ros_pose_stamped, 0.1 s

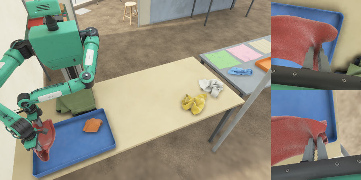R 724 -231 959, 7 0 -100, 100 0 7, 8. L 543 -234 956, 12 0 -99, -99 0 -12, 12. Base. Camera 1324 162 1870, -66 23 -72, 35 94 -2
right_pose: {position: {x: 0.7236, y: -0.2314, z: 0.9595}, orientation: {x: 0.708, y: 0.705, z: 0.023, w: 0.027}}
right_gripper: {position: 0.0078}
left_pose: {position: {x: 0.5431, y: -0.2344, z: 0.9557}, orientation: {x: -0.706, y: 0.705, z: -0.042, w: 0.043}}
left_gripper: {position: 0.0117}
base: {forward: 0.0000, left: 0.0000, turn_left: 0.000}

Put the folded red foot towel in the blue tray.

right_pose: {position: {x: 0.7322, y: -0.2377, z: 0.9271}, orientation: {x: 0.705, y: 0.709, z: 0.019, w: 0.024}}
left_pose: {position: {x: 0.5506, y: -0.2413, z: 0.9194}, orientation: {x: -0.706, y: 0.706, z: -0.040, w: 0.039}}
left_gripper: {position: 0.0061}
base: {forward: 0.0000, left: 0.0002, turn_left: 0.000}
